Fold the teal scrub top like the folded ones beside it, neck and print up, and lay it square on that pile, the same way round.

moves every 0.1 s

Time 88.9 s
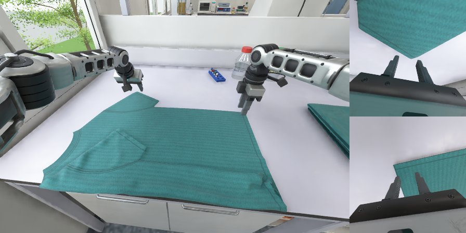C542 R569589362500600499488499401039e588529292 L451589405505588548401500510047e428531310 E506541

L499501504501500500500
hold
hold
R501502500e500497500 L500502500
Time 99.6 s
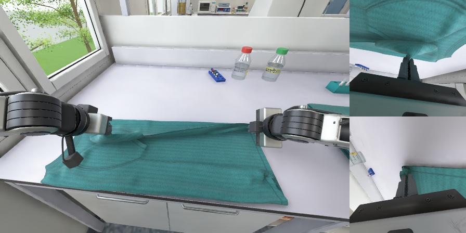C542 R570592338508574566492567426004e621533259 L446580328507579561401500511003e376525267 E506541

R500504498503500500500 L499516494
R500503498503500500500 L500515495499500501500
R500503499503500500500 L500514496e501498504
R500503499503500500500 L500513497e500498503
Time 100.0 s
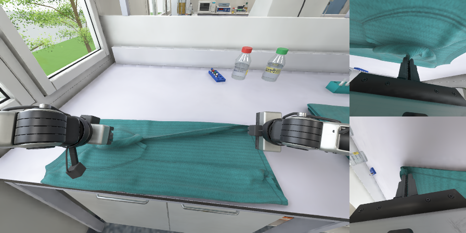C542 R570593337508571570492570429004e622534258 L446587325506579561401499511003e376526268 E506541

R500502499 L500507499e501501502
hold
L499500500
R500500500
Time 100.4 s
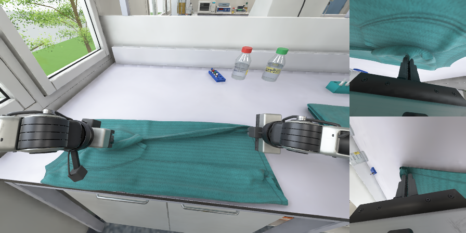C542 R570594337508570571492571430004e622535258 L446589325506579561401499511003e376527268 E506541

L500500500
hold
R500500499 L500501500499499500500
R500500497 L500503499497499500500
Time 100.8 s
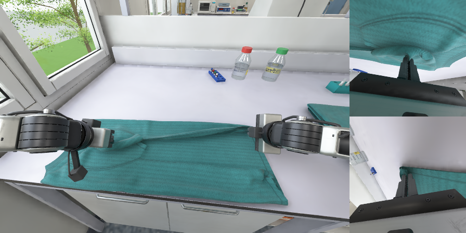C542 R570594336508570571492571430004e622535258 L446589324506580560401500510003e376527268 E506541

R500500495 L500504498496500500500
R500499495 L500504498496500500500
R500499495 L500504498497500500500
R500499496 L501503498497500500500
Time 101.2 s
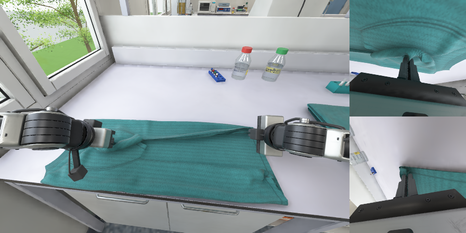C542 R570594334508570571492571430004e623535256 L446591324506583555401500511003e377526269 E506541

R500500496500500499510 L501503497496500500510
R500500497499500499505 L500502497496500500506
R500500497499500500500 L500502497497500501511
R499499496499500501500 L500502496496500501500
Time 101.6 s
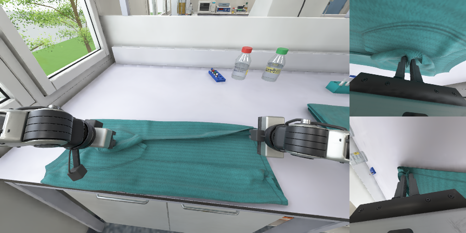C542 R570594333508571570493571430008e623535256 L446592322506585552401500511013e377526270 E506541

R499499496498500501505e499495501 L500501494495500500504
R499499496496500500500 L500501493494500500500
R499500495496500500500 L500501492494500501503
R500500494496500500500 L500501491494500501500
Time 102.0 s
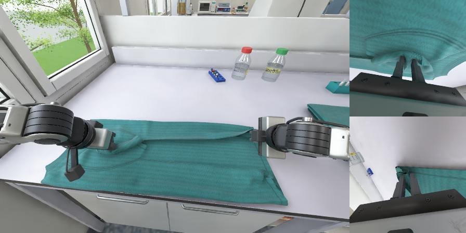C542 R569594331508574566492567426013e623533256 L446593319505590543401500511020e378525270 E506541

R500500494496500501500 L499500490493500501503
R499500493496500501500 L498501489493500501500
R499500493495500500500 L499501489493500501500
R499500493495500500500 L500501489493500500500
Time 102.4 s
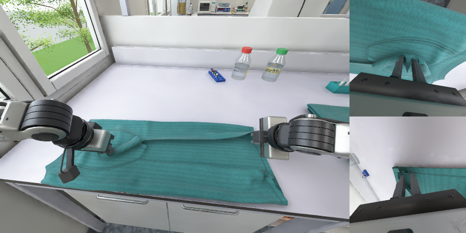C542 R569594328507579561492562422013e623532255 L445593314504594534401500510023e378525270 E506541

R499500493495500501500 L499501488493500500504
R499500491495500501500 L498501487493500501500
R499501490494500500500 L499501486493500501500
R500501489494500500500 L499501485492500501500
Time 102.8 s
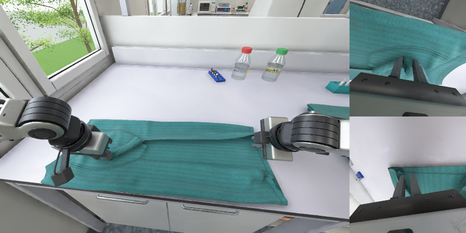C542 R569594324507583555491555417013e623531255 L445593309503597524401500510027e378524270 E506541

R499501490494500501500 L499501485492500501503
R499500490494500501500 L499500485493500501500
R500500490495500500500 L499500486493500501500
R500500490495500500500 L499501487492500500500
